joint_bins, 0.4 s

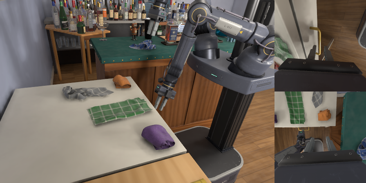R joints -8 7 1 113 -28 50 22, 426 -222 1102, 26 0 -97, 0 -100 0, 40. L joints -38 85 -7 95 -101 32 37, 450 -23 732, 45 16 -88, -89 15 -43, 27. Torso joints 584. Base. Camera 922 680 1301, -37 -79 -49, -91 41 4

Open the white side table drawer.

128 128 128 128 128 128 128 92 135 141 125 113 124 124 127 62 128 128 128 128
